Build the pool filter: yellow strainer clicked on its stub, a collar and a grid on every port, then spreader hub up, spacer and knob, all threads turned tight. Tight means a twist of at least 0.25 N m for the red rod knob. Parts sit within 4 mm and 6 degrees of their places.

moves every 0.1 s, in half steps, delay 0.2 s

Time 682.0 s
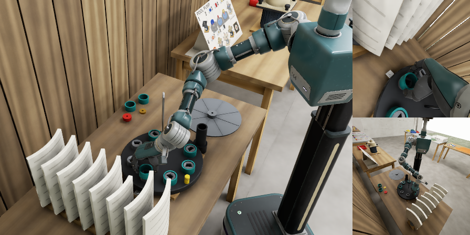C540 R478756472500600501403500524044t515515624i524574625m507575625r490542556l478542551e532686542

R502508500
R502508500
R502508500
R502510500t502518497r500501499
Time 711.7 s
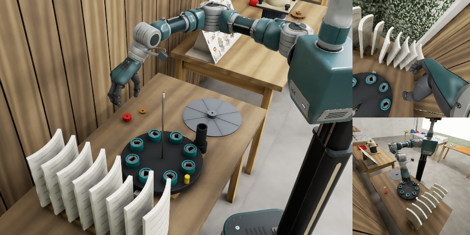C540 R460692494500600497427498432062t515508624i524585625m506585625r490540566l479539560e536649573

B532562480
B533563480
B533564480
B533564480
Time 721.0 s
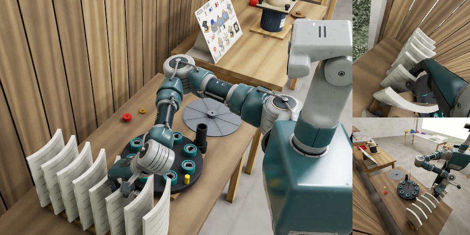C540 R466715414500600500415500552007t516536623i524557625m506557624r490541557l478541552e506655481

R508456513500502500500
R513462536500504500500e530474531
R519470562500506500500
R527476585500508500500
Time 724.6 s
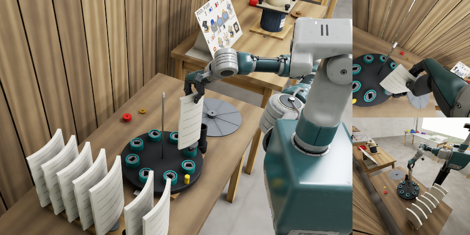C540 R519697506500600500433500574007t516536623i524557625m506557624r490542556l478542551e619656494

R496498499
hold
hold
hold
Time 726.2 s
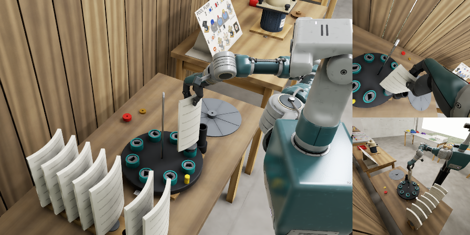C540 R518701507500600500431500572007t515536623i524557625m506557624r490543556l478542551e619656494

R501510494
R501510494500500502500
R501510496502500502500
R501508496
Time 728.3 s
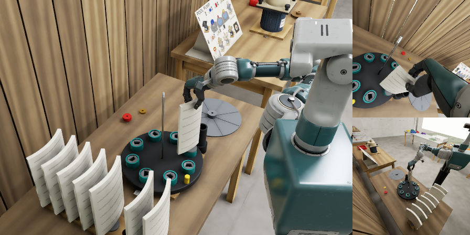C540 R519702506498600502431498572013t516532623i523560625m506560625r490543556l478542551e620656493

R445444512500494500500r500499506l501499505e438494537
R415460515500492500500e413486548
R397476512500492500500m500501500r500499505l500500503e401482550
R389488505500490500500r500500502l500500502e392482544
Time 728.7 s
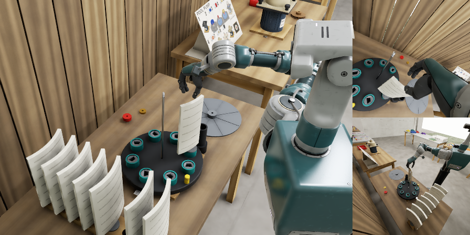C540 R513689507498600502429498571030t515524624i523569625m506569625r490541561l478540555e613655498

R390494497500490500500r500500502e393484535
R392498485500490500500
R394502472502490500500l501499501
R398504461502492502500
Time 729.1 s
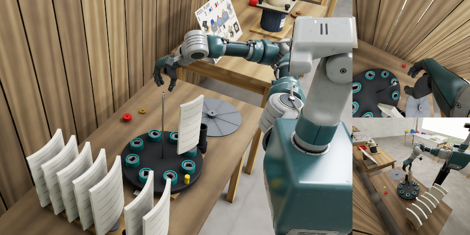C540 R490685509499600501425499566031t515524624i523569625m506570625r490541566l478540558e591651507

R400508453500492502500
R405508446500492500500
R408508441500492500500
R410508439500492502500
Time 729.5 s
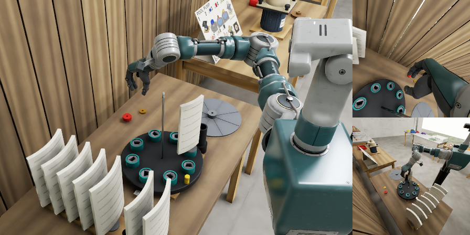C540 R468687502499600501421499561031t515524624i523569625m506570625r490540566l479539559e568648510

R412510436500492502500e409492478
R412512436500490500500e406492472
R412510436500490500500e407496466
R412514436500492502500e408498460
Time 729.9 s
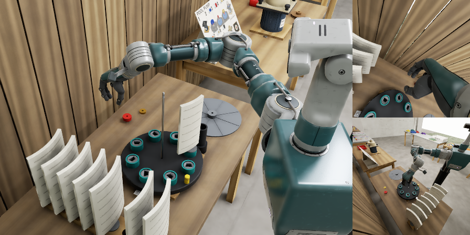C540 R448689490500600501417499556031t515524624i523569625m506570625r490540566l479539559e547647507

R413514434500492502500e413496455
R415514434500492500500e414502448
R415512432498492500500e419504443
R416516430498492502500
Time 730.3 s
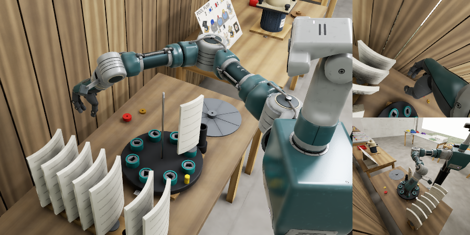C540 R428693476500600500414500550031t515524624i523569625m506570625r490540566l479539559e527646499

R421520431500490502500
R432530437500492502500
R446540449500494502500
R468544469
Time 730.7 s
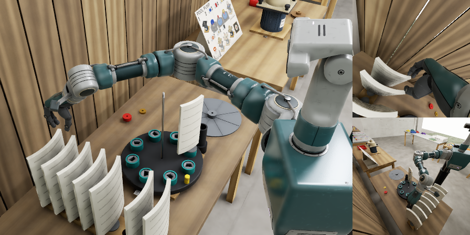C540 R410697462500600500410500544031t515524624i523569625m506570625r490540566l479539559e510647486

R487542486
R499530496
R502520498
hold
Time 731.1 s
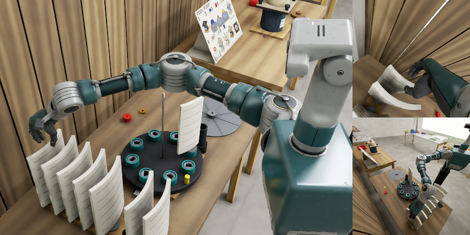C540 R402706455500600500409500542031t515524624i523569625m506570625r490540566l479539559e502651477

hold
hold
hold
hold
R506498497
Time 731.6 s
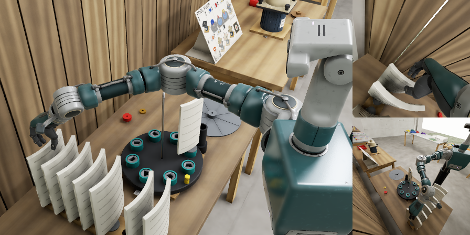C540 R402708455499600500409500542031t515524624i523569625m506570625r490540566l479539559e502653477

hold
hold
hold
R504506499t500505500i500496500m500495500
R506514499
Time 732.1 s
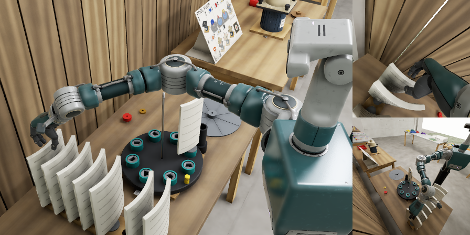C540 R402708455499600500409500542031t515524624i523569625m506570625r490540566l479539559e502653477

R506520499t500505500i500496500m500495500
R504520499500498500500t500504500i500496500m500495500
R502518500t499504500i500496500m500495500
R502514500500500500500t499504500i500496500m500495500
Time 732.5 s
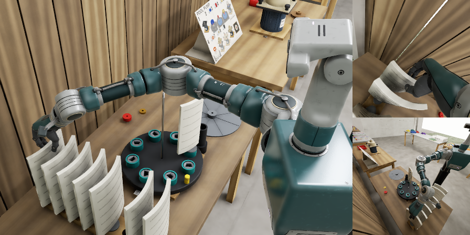C540 R403712455500600500409500542021t516529624i524565625m506564625r490540566l479539559e503654478

R504508497t500504500i500496500m500494500
Rt500504500i500496500m500497500
Rt500499500i500495500m500500499
R502500498t500502499i500499500m500497499
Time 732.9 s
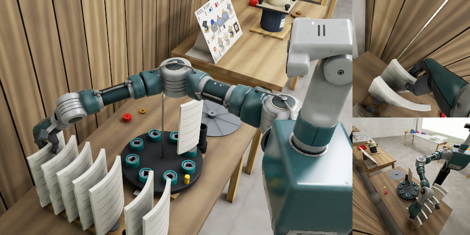C540 R403714455500600500409500541012t515533625i524560625m507559626r490540566l479539559e503656478

Rt502524491i498491496m499488494r500500498l500500499
Rt506543477i496481491m498479489r500500497l500500497
Rt509552464i495474486m497473483r500500497l501500497
Rr500500497
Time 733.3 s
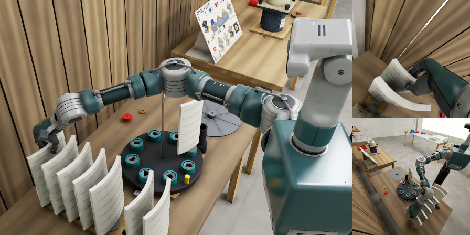C540 R402715455500600500409500542009t515534624i523558625m507557625r490540565l479539559e503656478

Rr500500497l501501498
Rt508549465m497473482r500500497l500500498
Rr500500497l500500498
Rr500500497l500500498
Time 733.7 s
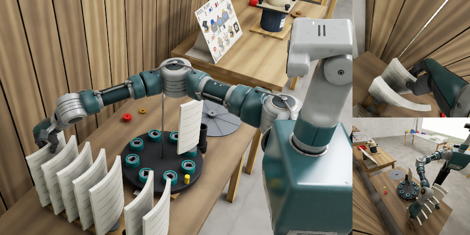C540 R403715455500600500409500542007t515536624i524558625m507557625r490540562l479540555e503656478

hold
Ri495473486r500501498l500501498
hold
hold
Rt508549466i495473485r500501499l500501499
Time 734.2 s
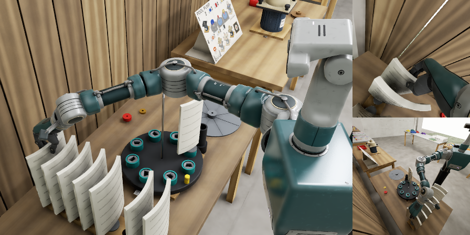C540 R402715455500600500409500542007t515536623i523558625m507557625r490540558l479540553e503656478

hold
hold
R504482497r499501499l500501500e500488500
R504466497e498480500
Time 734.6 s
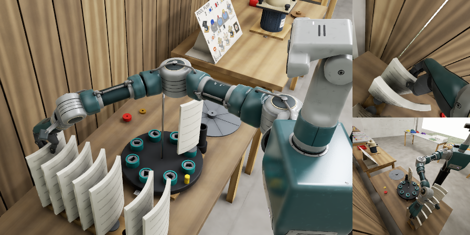C540 R402715455500600500409500542007t515536624i524558625m506557625r490542557l478541551e503656478

R503454504
R506456513500498500500
R510462535500496500500
R516472558500494500500
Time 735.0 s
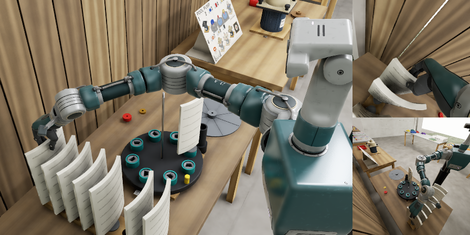C540 R403709455500600500409500542007t515536624i524558625m507557625r490542556l478542551e503652478

R527480583500490500500
R536480597500486500500
R546482601500486500500e560494554
R554482596500486500500e564492552
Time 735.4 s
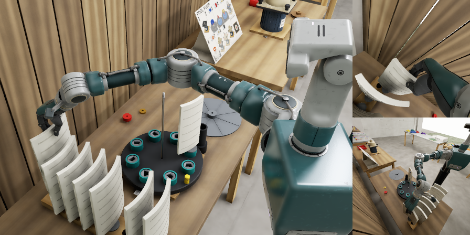C540 R405703467500600500407500537007t515536624i524558625m507557625r490542556l478542551e509651485

R566482586500484500500
R576482576500484500500
R585482564500486500500
R587482556500488500500
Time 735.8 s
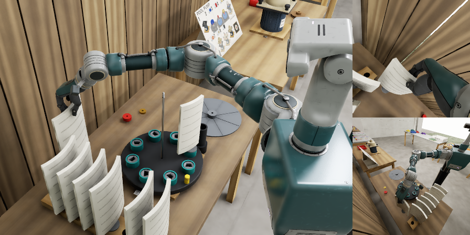C540 R417700488500600500404500527007t515536624i524558625m507557625r490542556l478542551e523650497

R588484549500488500500
R587486545500488500500
R589486545500488500500
R591488543500488498500
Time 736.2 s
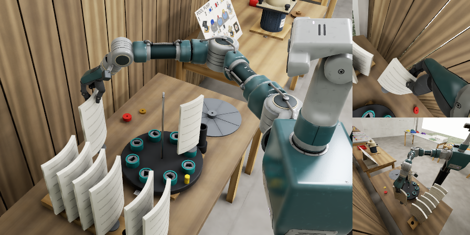C540 R434697501500600500402500517007t515536624i524558625m507557625r490542556l478542551e542650506

R593490542500488498500
R592490540500490500500
R592490537500490500500
R593490534500490500500
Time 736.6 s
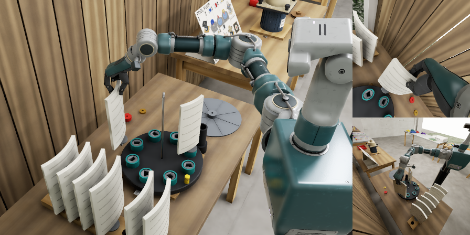C540 R453695511500600500400500509007t515536624i524558625m507557625r490542556l478542551e561649510

R595492532500490498500m497472481r500501499e582500496
R595492530500492498500e580504492
R590492525500494500500e575504489
R585492521500494500500e569504488
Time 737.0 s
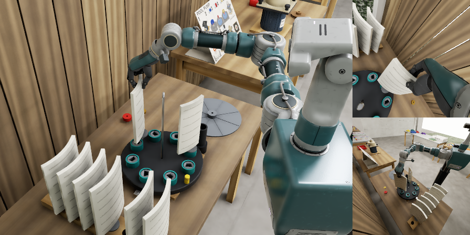C540 R473693519500600500400500501007t515536624i524558625m507557625r490543556l478542551e579648510

R576494519500494498500
R568494516500494498500
R557496512
R548500510500496500500
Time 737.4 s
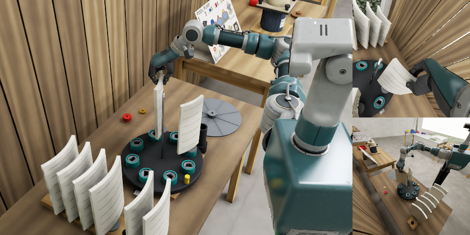C540 R491692525500600500400500497007t515536624i524558625m507557625r490543556l478542551e595649506

R538504507
R527504505500498500500
R519508503t508548467
R514510500
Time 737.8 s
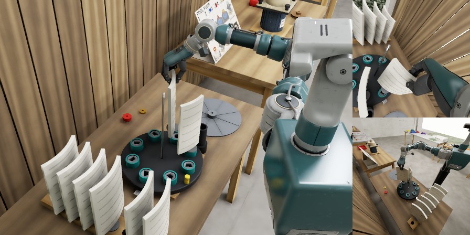C540 R502693527500600500400500494007t515536624i524558625m507557625r490543556l478542551e603649503

R510512500
R506510499500498500500
R502508498
R500506498500500500500
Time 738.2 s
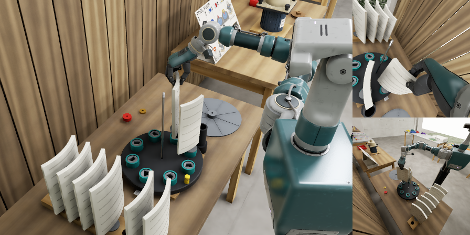C540 R505695528500600500400500494007t515536624i524558625m507557625r490543556l478542551e605649502

hold
hold
hold
hold
